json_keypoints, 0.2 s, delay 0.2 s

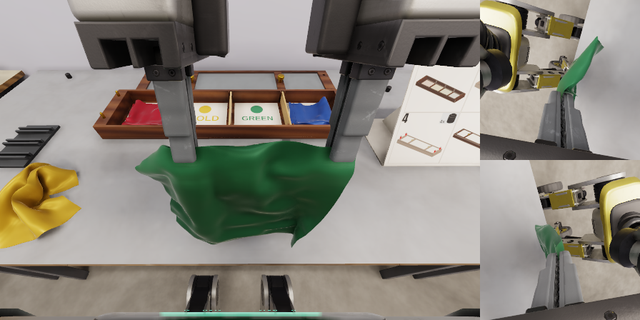R 237 -97 274, -35 0 -94, -94 0 35, 2. L 237 53 273, -35 0 -94, 94 0 -35, 2. Base. Head 0 52. Camera 115 0 408, 61 0 -79, 0 -100 0
{"right": {"points": [279.0, -96.9, 385.9, 246.9, -97.2, 269.7, 226.3, -97.2, 277.5]}, "left": {"points": [278.7, 53.2, 385.1, 246.9, 52.9, 268.9, 226.3, 52.8, 276.6]}, "base": [0.0, 0.0, 0.000], "head": [0.000, 0.909]}

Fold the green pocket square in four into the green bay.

{"right": {"points": [268.7, -93.4, 392.6, 234.0, -93.6, 277.2, 214.1, -93.5, 285.2]}, "left": {"points": [268.8, 56.7, 391.6, 234.2, 56.4, 276.2, 214.2, 56.3, 284.2]}, "base": [-0.1, 0.0, 0.000]}
